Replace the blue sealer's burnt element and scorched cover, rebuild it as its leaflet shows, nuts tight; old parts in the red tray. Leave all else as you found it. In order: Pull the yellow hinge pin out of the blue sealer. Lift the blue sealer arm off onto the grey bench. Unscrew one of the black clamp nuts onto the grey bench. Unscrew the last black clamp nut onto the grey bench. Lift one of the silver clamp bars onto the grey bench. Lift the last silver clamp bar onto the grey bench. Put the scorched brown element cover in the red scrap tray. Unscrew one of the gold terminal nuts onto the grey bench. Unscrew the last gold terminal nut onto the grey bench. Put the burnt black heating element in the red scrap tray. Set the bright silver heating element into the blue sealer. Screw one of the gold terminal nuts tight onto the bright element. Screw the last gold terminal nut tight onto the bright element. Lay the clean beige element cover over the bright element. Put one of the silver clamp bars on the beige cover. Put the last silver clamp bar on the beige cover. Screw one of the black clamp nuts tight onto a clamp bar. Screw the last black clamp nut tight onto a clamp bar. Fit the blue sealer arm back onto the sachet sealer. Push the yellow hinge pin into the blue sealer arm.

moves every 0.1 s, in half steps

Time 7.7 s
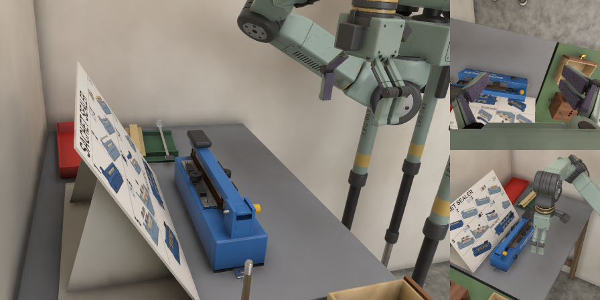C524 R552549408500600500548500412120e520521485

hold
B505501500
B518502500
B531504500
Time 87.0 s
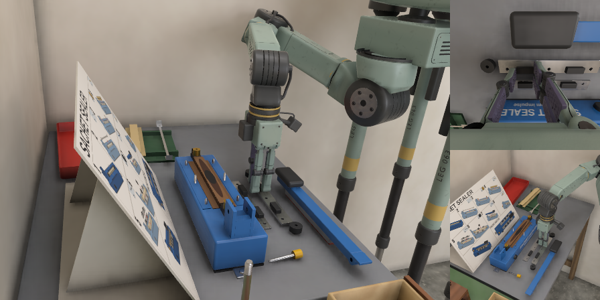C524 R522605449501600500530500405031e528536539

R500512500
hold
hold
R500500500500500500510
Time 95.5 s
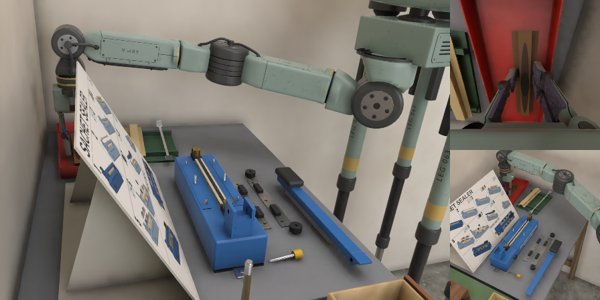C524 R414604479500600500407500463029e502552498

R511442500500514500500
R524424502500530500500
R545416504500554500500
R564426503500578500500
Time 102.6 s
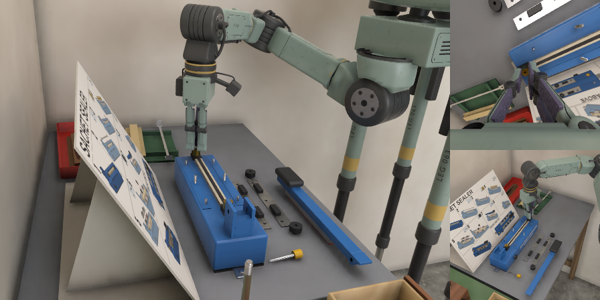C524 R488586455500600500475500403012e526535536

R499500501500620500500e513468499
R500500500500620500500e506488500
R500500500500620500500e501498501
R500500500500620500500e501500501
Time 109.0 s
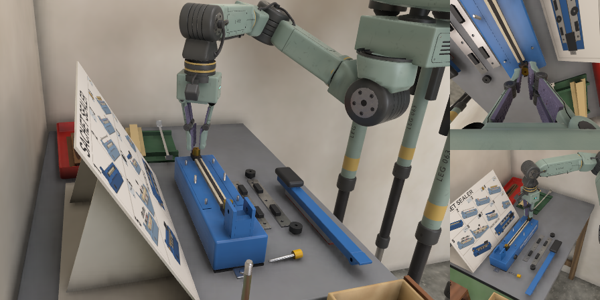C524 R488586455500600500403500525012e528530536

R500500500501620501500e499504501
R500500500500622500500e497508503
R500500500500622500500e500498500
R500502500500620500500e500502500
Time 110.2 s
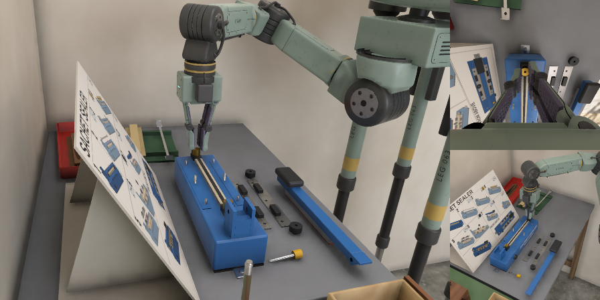C524 R488586455500600500597500523012e529529536

R500512500500518500500
R500510500500454500500e489530505
R500510500500406500500
R500510500500382500500
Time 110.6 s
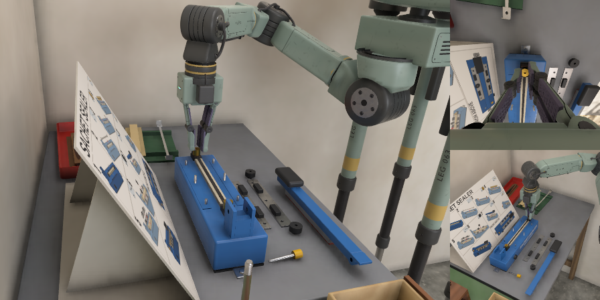C524 R488587455499600500589501545012e527533536

R500510500501378499500e487530501
R500510500501374499500e489528500
R500510500501376499500e487536501
R500510500499378499500e487540501
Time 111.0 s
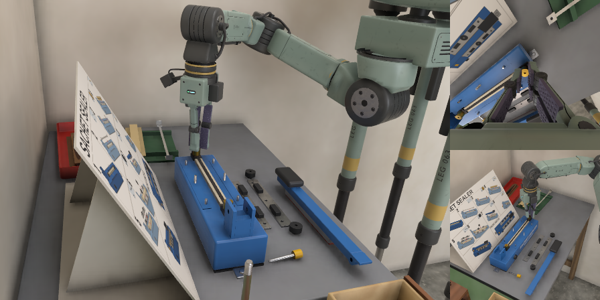C524 R488587455499600500523500597012e525539537

R500510500499376499500e496516501
R500510500501376499500e496508498
R500510500501374499500e497502497
R501510501500374500500e500504500
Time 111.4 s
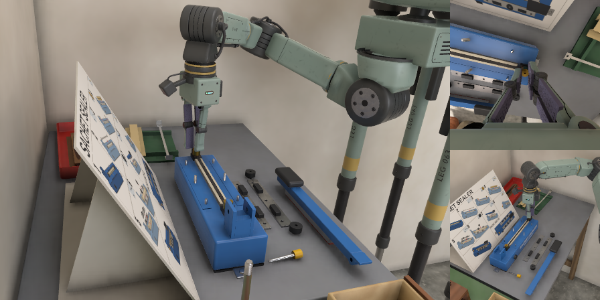C524 R488587455500600500438500579012e524541536

R501510501500376500500e500508503
R501510501500378500500e501502501
R501510501501376499500e497508500
R500510500501378499500e500498500
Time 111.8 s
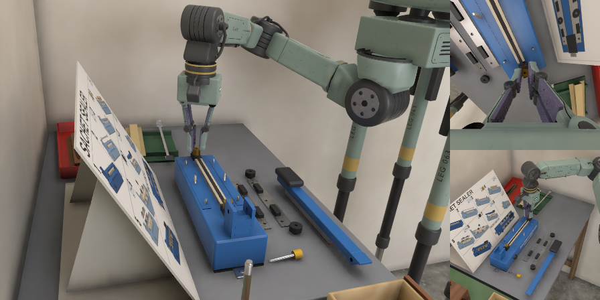C524 R488587455499600500400499500012e524541536

R499510501501378499500e499506501
R499510501500376500500e503500503
R499510501500376500500e501506504
R499510501500378500500e496516501
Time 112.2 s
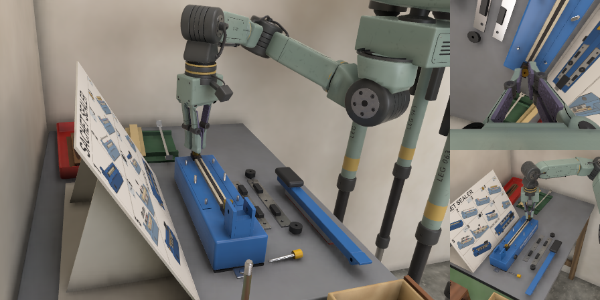C524 R488587455499600500437500423012e524541536

R499510501500376500500e500502500
R499510501500378500500e500508503
R499510501500376500500e503500503
R499510501501376499500e499506501
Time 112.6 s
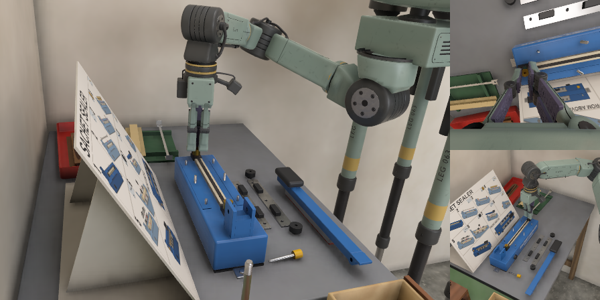C524 R488587455500600500521500402012e524541537

R500508500501384499500e493516498
R500502500500424500500
R500496500
R500494500500494500500
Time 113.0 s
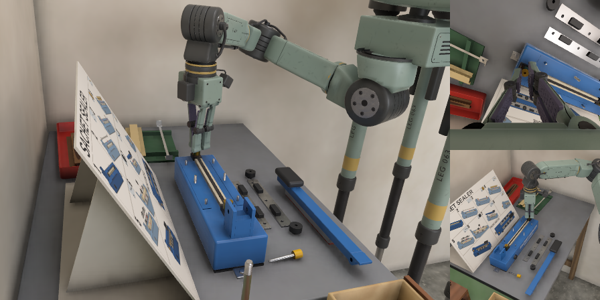C524 R488586455500600500569500427012e523543537

hold
hold
hold
R499500499500550500510
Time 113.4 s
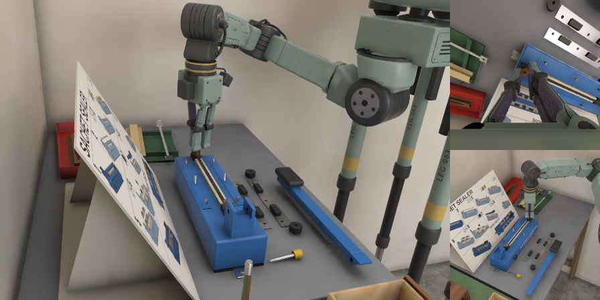C524 R488586455500600500567500426012e523543536

R499502499500600500500
R500502500500622500500
R500502503500622500500
R499500501500622500500e521450499
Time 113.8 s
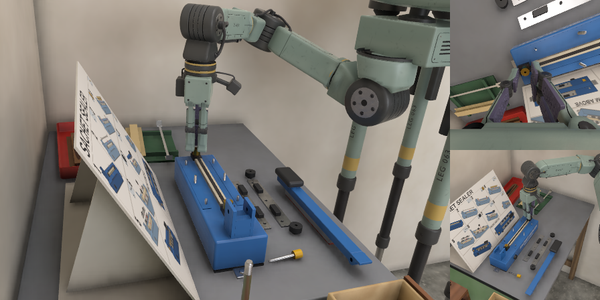C524 R488586455500600500486500401022e526536536

R500500500500620500500e517460498
R500500500500622500500e507484499
R500500500500618500500e501498501
R500500500500622500500e499504501
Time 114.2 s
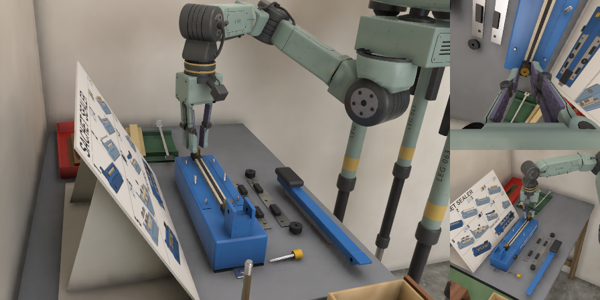C524 R488586455500600500413500450022e528531536

R500500500500620500500e501498501
R500502500500618500500e500502500
R500502500500618500500e499508501
R500502500500620500500e499506501
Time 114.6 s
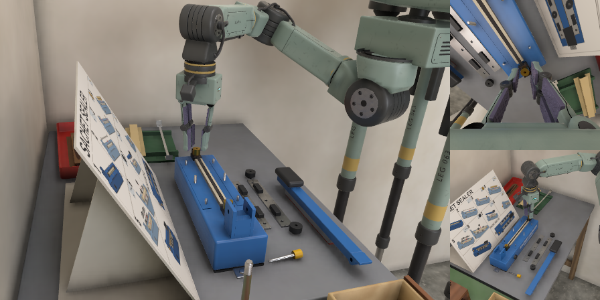C524 R488586455500600500407500536022e528531536

R500500500500622500500e499504501
R500500500501620501500e501494499
R500502500501622501500e500500500
R500502500500622500500e501498499
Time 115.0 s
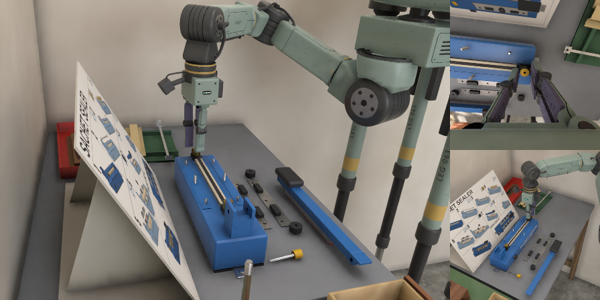C524 R488587455500600500470500595022e528531536

R500500500500618500500e500500500
R500500500500620500500e501498501
R500500500500622500500e499500499
R500502500500622500500e501496499
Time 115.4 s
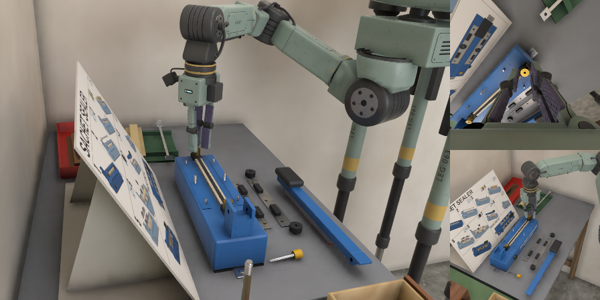C524 R488587455500600500555500584022e528531536

R500502500500620500500e499502499
R500502500500622500500e500500500
R500504500500614500500
R500502500500572500500
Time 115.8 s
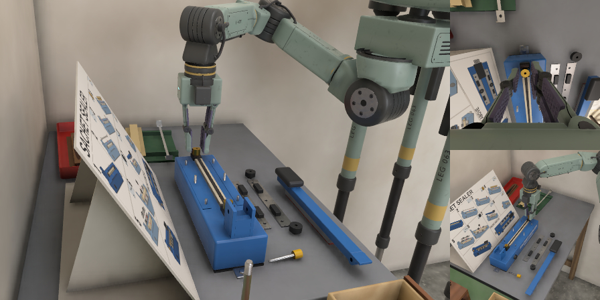C524 R488587455500600500599500516022e529529536

R500500500500526500500
hold
hold
R500500500500450500490
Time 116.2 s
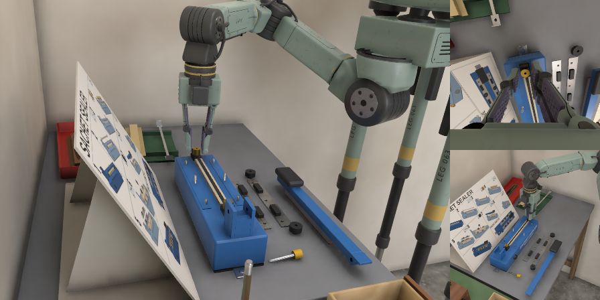C524 R488587455500600500599500511022e529528536

R500500500500400500500
R500502500500378500500e480552505
R500500500500378500500
R501500501500380500500
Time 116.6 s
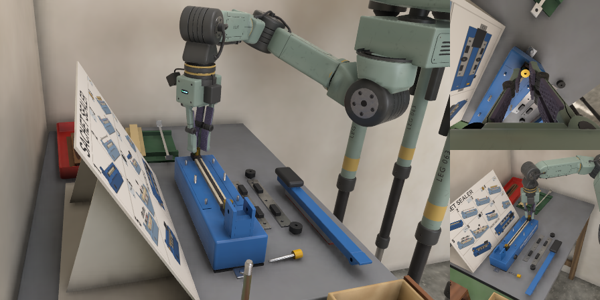C524 R487587455500600500553500585015e526537537

R501500501500376500500
R501500501500378500496e496514501
R501500501500382500500
R501500501500380500500e501494499
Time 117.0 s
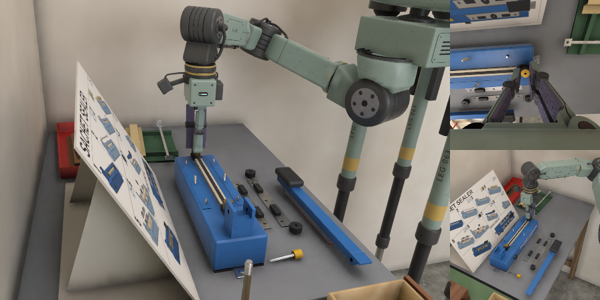C524 R488587455500600499467500594015e524542537

R501500501500380500500e503492500
R500500503500378500500e501494499
R499500501500378500500e500498500
R499500501500380500500
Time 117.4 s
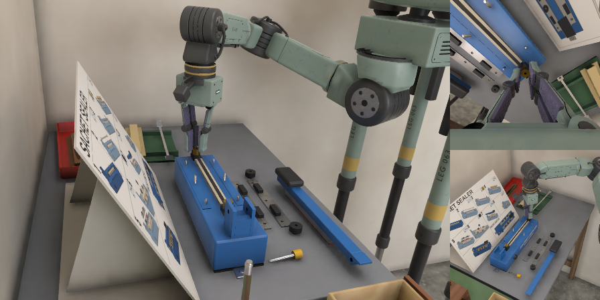C524 R488587455500600500405500532015e524541537

R499500501500380500500e501494499
R499500501500380500500
R499500501500378500500e503492500
R499500501499380501500e501500501
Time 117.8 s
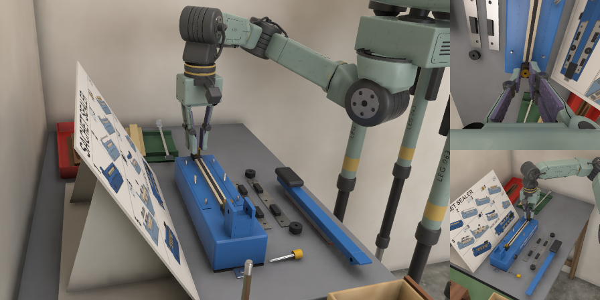C524 R488587455501600500415501447015e524541536

R497500500499378501500e501498501
R497500500500378500500e500498500
R499500499500380500500e499500499
R499500499499378501500e503494500
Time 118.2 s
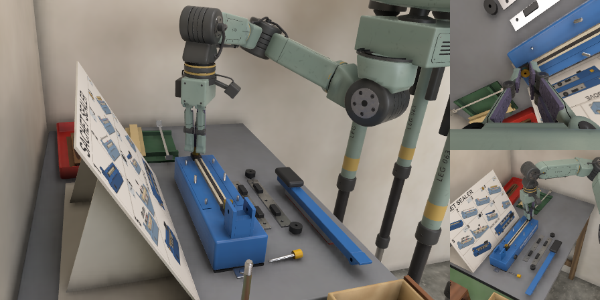C524 R488587455500600500488500401015e524541536

R500500500499378501500
R500500500500378500500e500500500
R500500500500388500500e500494497
R500498500500428500500
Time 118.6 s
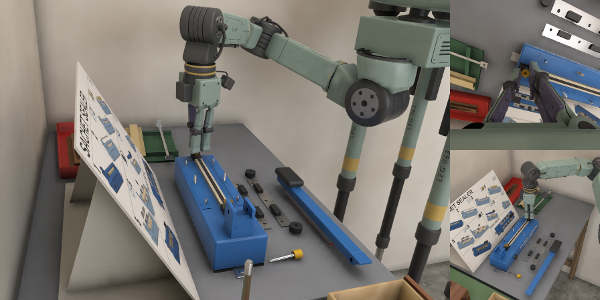C524 R488587455500600500566500424015e524541537

R500494500
R500496500500496500500
hold
R500500500
hold
R500498500
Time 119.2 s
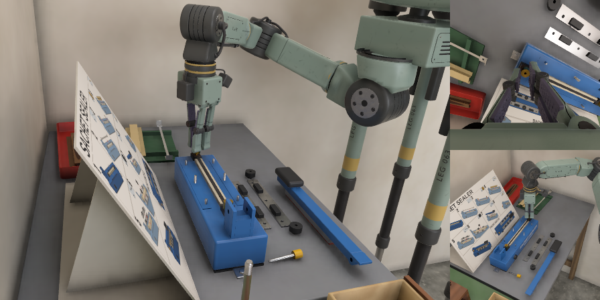C524 R488586455500600500569500428015e524541536

R500488500
R500476500500504500500
R504472502500516500500
R510476504500534500500
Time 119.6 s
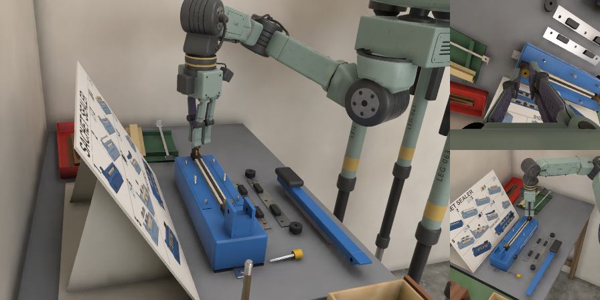C524 R488582455500600500566500425015e524539536

R518486510500562500500
R522496515500586500500
R528500518501602499500e541454519
R531500518499610499500e542458518
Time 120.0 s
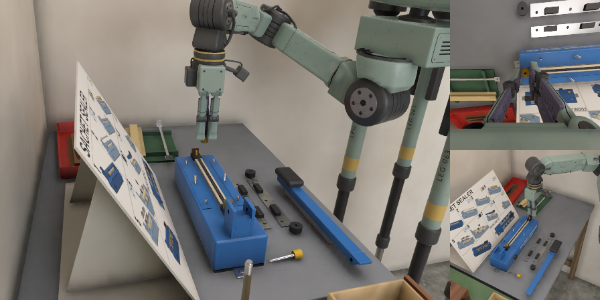C524 R493581458500600500513500401015e531532539

R531498518500614500500e533482521
R532500519500616500500e529492522
R531504521499614499500e528498520
R532510519499614499500e525508523
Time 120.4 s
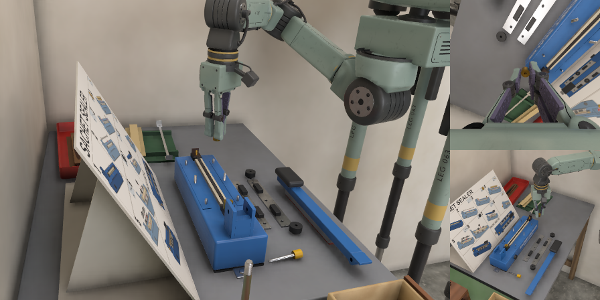C524 R499581462500600500434500425015e538528544

R529532516501610499500e521512522
R528556518501610499500e518518522
R525576515500590500500e511534523
R520584512500568500500e507534519
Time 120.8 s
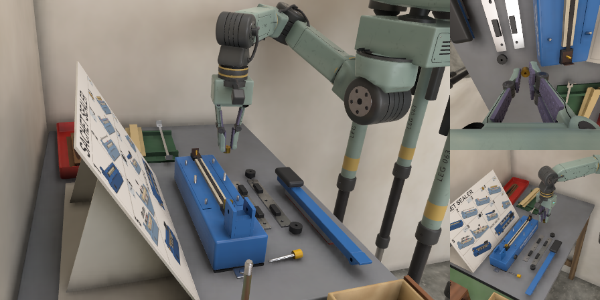C524 R505590465500600500401500484015e542533548

R511574506500540500500
R506558503500520500500
R503534500
R500514500
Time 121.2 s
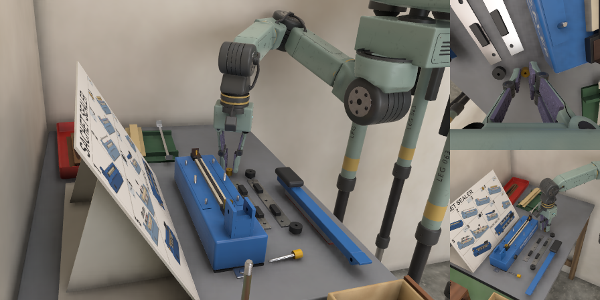C524 R507605466500600500401500511015e541537550

hold
hold
R500500500500500500510
R500500500500500500509
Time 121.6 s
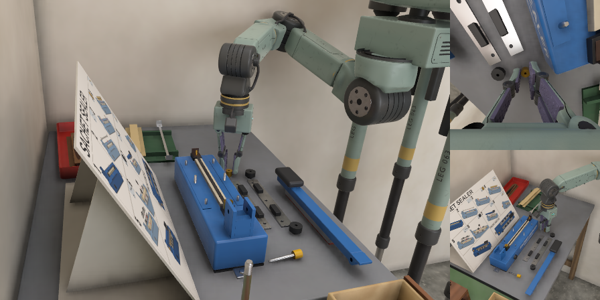C524 R507605466500600500401500511016e541537550

hold
hold
R500498500
R500486500
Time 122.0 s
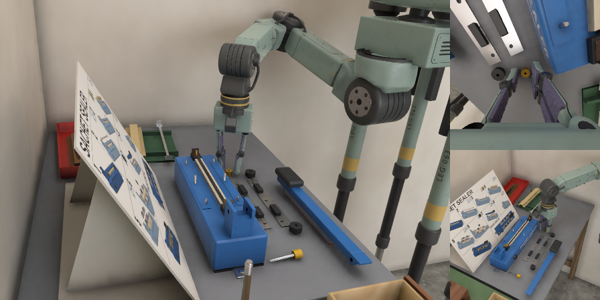C524 R507605466500600500401500511024e541537550

R499468499
R500444494500506500500
R500424486500516500500
R499418467500536500500e478474474
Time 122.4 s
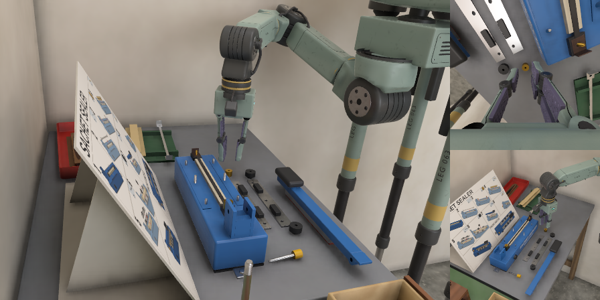C524 R507594465500600500401500516024e542532548

R498428446500558500500e451490461
R498452425501580499500e442476442
R496476412501596499500e449450427
R498492405500604500500e447460421
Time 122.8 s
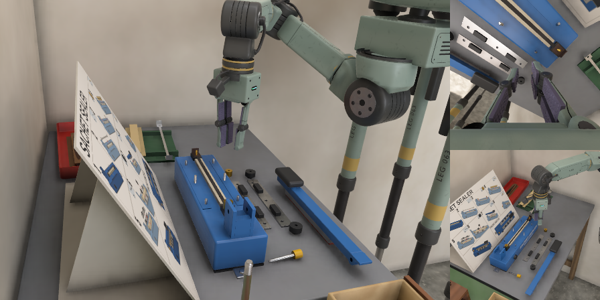C524 R506583451500600501425500566024e532525537

R497496404499604501500e450468421
R497500404499606501500e444486418
R497500404499606501500e438510418
R497502404499606501500e434530414
